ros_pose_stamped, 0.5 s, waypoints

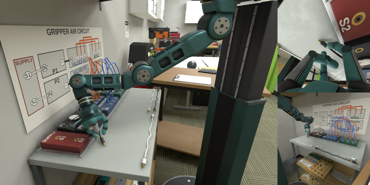R 560 -54 912, -24 -5 -97, 4 -100 4, 29, tips 0 30 106, 17 10 153, -17 10 153. Base. Camera 588 579 1350, -29 -89 -36, -95 31 0
pose: {position: {x: 0.5602, y: -0.0539, z: 0.9120}, orientation: {x: 0.992, y: 0.016, z: -0.121, w: 0.025}}
gripper: {position: 0.0294}
thumb: {thumb_x: 0.0000, thumb_y: 0.0296, thumb_z: 0.1064}
index: {index_x: 0.0169, index_y: 0.0097, index_z: 0.1529}
middle: {middle_x: -0.0173, middle_y: 0.0100, middle_z: 0.1526}
base: {forward: 0.0000, left: 0.0000, turn_left: 0.000}

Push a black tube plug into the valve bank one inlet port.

pose: {position: {x: 0.5566, y: -0.0653, z: 0.8958}, orientation: {x: 0.992, y: 0.018, z: -0.121, w: 0.024}}
gripper: {position: 0.0292}
thumb: {thumb_x: 0.0000, thumb_y: 0.0294, thumb_z: 0.1057}
index: {index_x: 0.0166, index_y: 0.0102, index_z: 0.1528}
middle: {middle_x: -0.0172, middle_y: 0.0103, middle_z: 0.1526}
base: {forward: 0.0001, left: 0.0000, turn_left: 0.001}
